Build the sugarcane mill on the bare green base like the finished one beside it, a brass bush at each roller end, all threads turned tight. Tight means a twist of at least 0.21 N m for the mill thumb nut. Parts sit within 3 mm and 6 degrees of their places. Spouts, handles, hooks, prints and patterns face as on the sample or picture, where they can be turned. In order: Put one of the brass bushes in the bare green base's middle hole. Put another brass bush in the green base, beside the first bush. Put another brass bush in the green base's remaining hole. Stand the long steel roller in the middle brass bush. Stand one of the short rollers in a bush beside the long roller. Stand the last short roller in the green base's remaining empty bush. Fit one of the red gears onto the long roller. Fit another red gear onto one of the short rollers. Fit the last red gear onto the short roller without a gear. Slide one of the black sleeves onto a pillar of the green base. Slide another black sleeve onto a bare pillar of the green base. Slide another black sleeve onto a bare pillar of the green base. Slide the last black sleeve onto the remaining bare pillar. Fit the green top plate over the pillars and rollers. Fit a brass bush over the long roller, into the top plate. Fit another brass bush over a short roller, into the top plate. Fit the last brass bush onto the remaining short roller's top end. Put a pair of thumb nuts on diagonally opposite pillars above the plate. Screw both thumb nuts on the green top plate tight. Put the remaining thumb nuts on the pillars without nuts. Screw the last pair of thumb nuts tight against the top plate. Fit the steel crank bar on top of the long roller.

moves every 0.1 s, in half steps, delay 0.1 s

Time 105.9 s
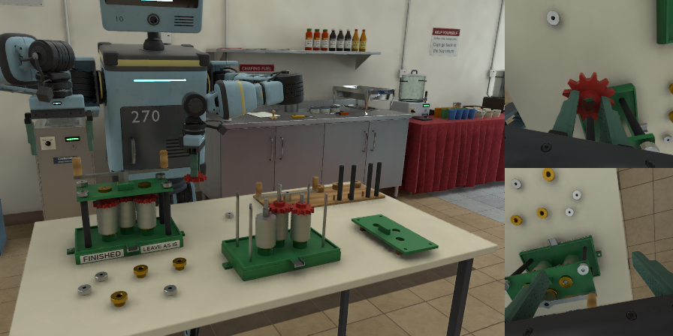C515 R390554483500600500409500459110e319507514 L461585547499600501488501401027e532520579

L574472425498536500500
L574476425498536500500e511486515
L576476426500534500500e505486507
L577476424500536500500
L575478423500536500500
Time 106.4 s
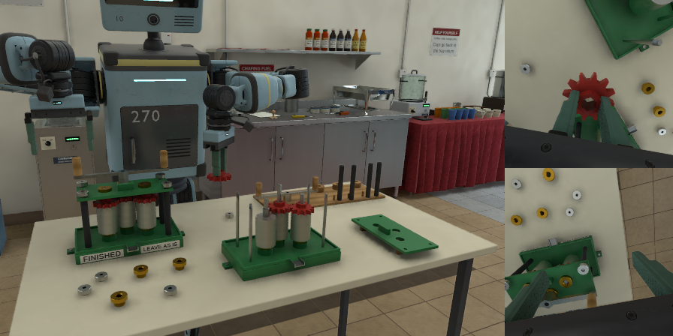C515 R390554483500600500409500459110e320507514 L481578526499600501457500410027e534517582

L574480425498536498500
L574484425498536498500
L574490425498534500500
L570496428498532500500
L559510441498528498500
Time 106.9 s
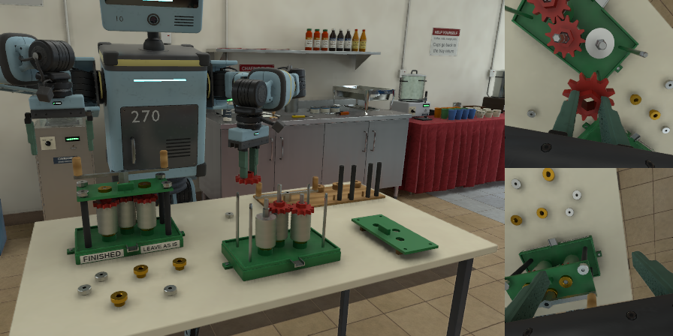C515 R390554483500600500409500459110e320507514 L502574505499600500430499428027e529518576

L542522455498522498500
L523530476500514498500
L506526491500506500500
L498518500
hold
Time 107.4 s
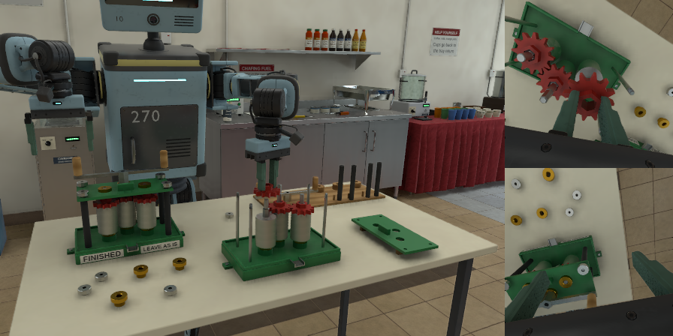C515 R390554483500600500409500459110e320507514 L510580496499600500421499439027e525522573

hold
L500498500
hold
L500504500
L500510500
L500524500
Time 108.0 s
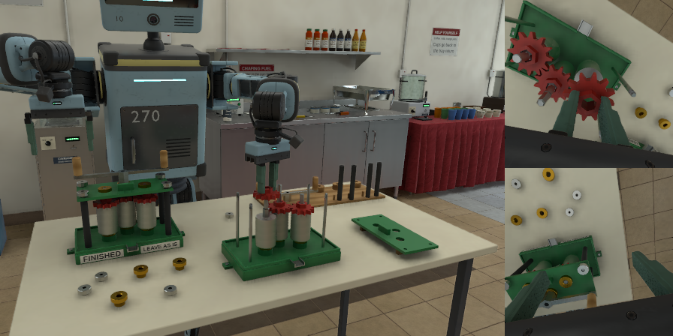C515 R390554483500600500409500459110e320507514 L510582497499600500421499439027e525522573

L500532500
L500532500500500498500
L500522500
L500516500
L500512500
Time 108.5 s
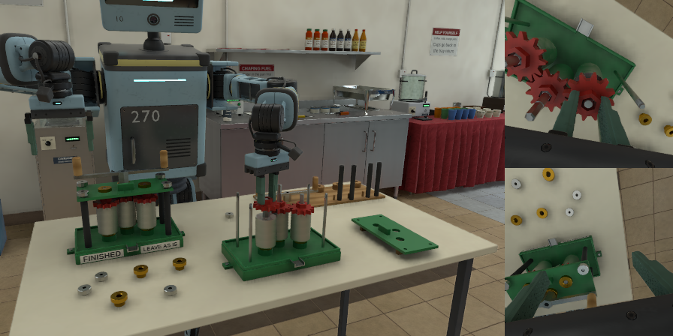C515 R390554483500600500409500459110e320507514 L510589496500600500421500439027e524526572

L498512500
L500512500
L500514500
L500512500
L500512500
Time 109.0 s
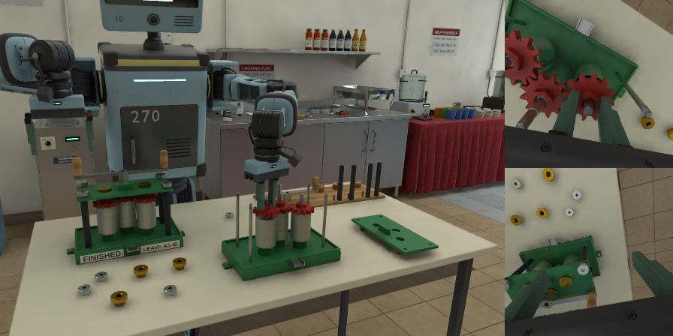C515 R390554483500600500409500459110e320507514 L510593496500600500421500439027e524528572

L500514500
L500510500
hold
hold
L500502500500500500512
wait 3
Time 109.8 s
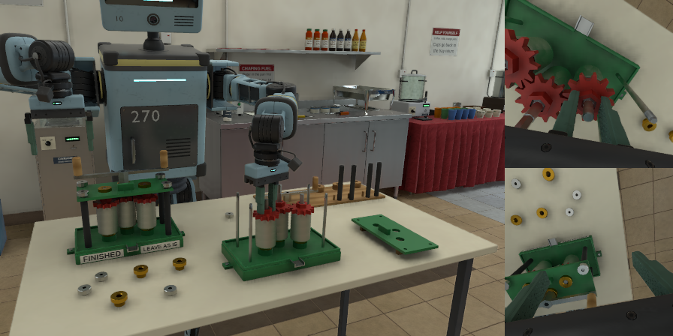C515 R390554483500600500409500459110e320507514 L510595496500600500421500439027e524529572

hold
hold
hold
hold
L502488500
